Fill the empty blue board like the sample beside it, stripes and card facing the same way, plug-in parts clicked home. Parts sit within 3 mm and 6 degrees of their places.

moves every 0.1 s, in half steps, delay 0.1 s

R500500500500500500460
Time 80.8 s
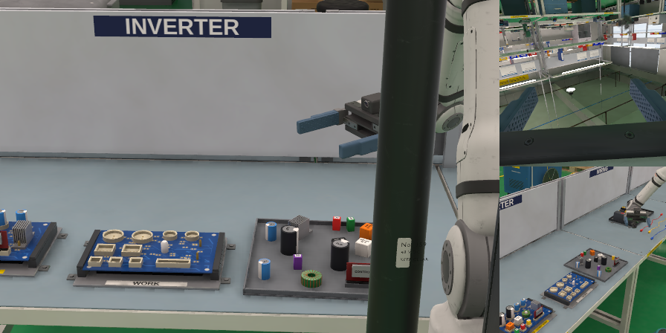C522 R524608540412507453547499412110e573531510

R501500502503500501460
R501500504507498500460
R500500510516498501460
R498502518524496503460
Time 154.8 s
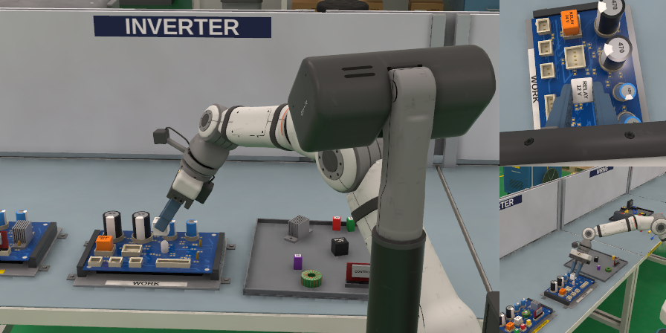C522 R453673596449586504508500600023e534606518

R450528498
R480524499
R497514499
hold
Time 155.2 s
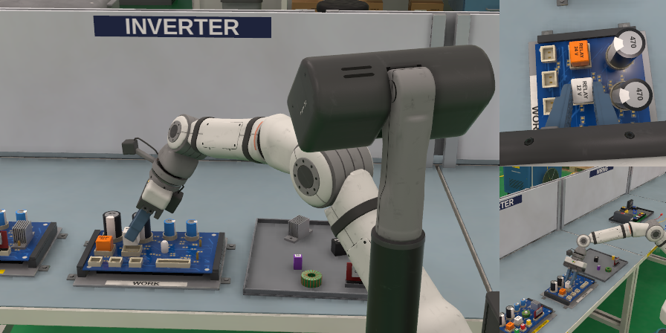C522 R441678596448586503506500600023e527612521

hold
R502500499
hold
R502506499497500499500
R502512499
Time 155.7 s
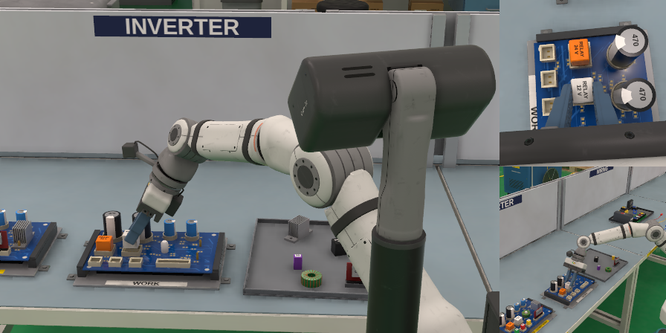C522 R441679596448585503506500600023e527612521

R502518499
R502518499501498497500
R502524499
R502534499498500494500
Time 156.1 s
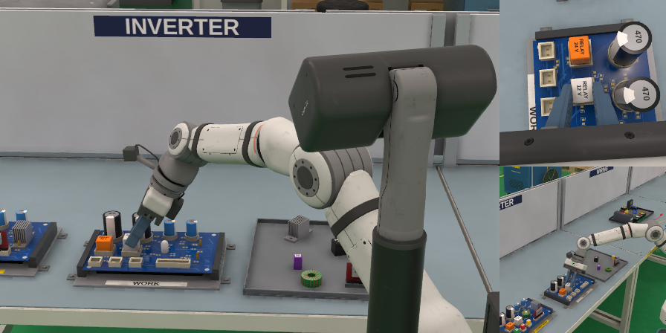C522 R441681596448586503505500600023e527613521

R502542499497500492500
R503548501
R503550501
hold
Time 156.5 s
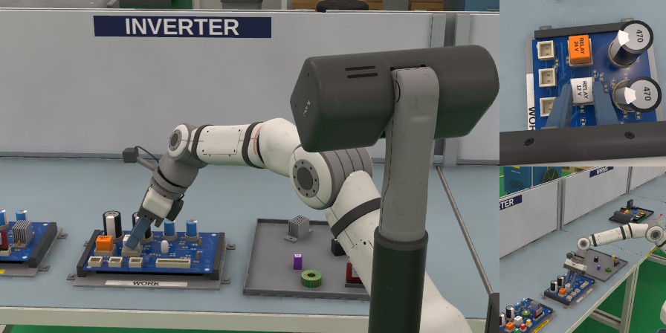C522 R442682595448585503505499600023e527613522

R502530499497500492500
R502516499497500495500
R502504499498500497500
R502496499497500499500
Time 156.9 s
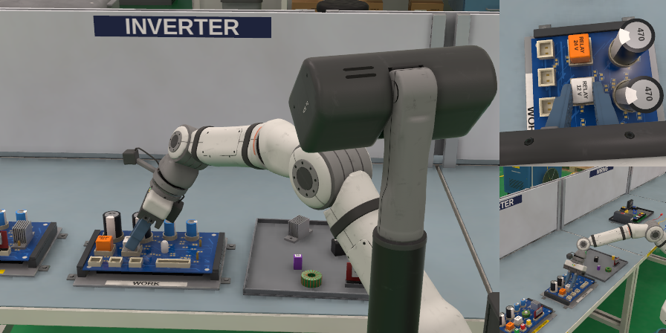C522 R441682596448585503505500600023e527613522

R502492499
hold
hold
R502492499500500500510
R502492499500500500505
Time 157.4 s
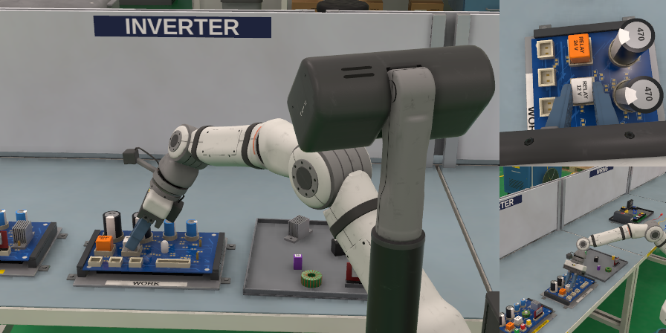C522 R441682596448585502505500600023e527613521

hold
hold
hold
R500504500
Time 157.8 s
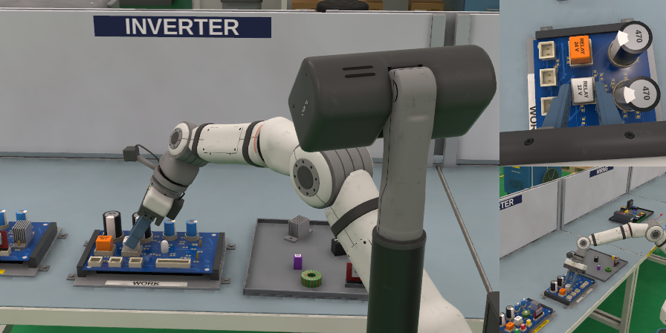C522 R442681595448585503505500600028e527612521

hold
hold
R507490500
R518478498
R539462493500502500500
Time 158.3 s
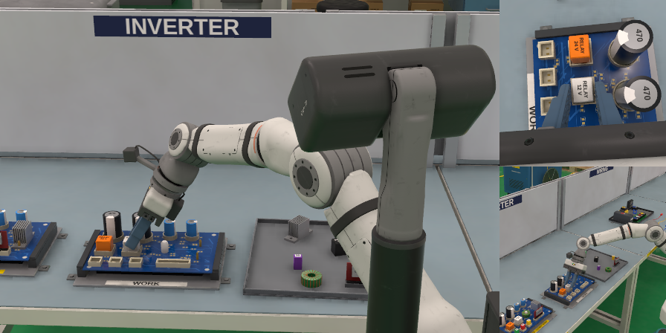C522 R442681596448586502505500600028e528612521

R561458487500506500500
R587468481500518500500
R604486475499528498517
R609500468499534498500
